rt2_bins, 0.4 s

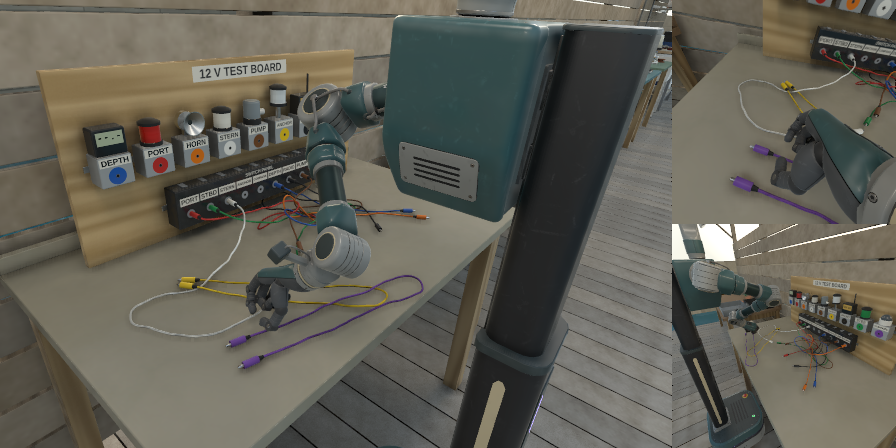R 302 168 37, 13 44 -89, 96 -28 0, 14, tips 17 26 106, 17 67 108, 6 43 74, -10 40 66, -22 39 60. Base. Camera -169 574 557, 53 -71 -46, -78 -62 5

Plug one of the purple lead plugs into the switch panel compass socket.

0 136 151 109 128 128 130 218 128 128 128 128 128 128 128 128 128 128 128 128 128 128 128 128 128 128
